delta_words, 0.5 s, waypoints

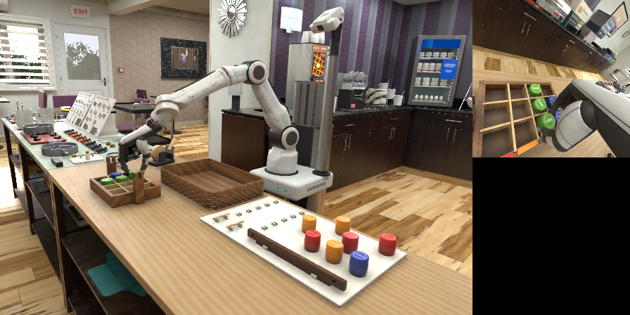R -398 391 1240, 0 100 0, -100 0 8, 21, tips 21 37 176, 22 95 178, 9 64 89, -14 61 80, -31 59 72. Base. Camera 1248, 1 25 97, 100 -3 0

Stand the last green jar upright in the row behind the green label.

R down 10 tipaway 0 open 1t500499500i500501500m500500500r500500500l501500500 B500500500
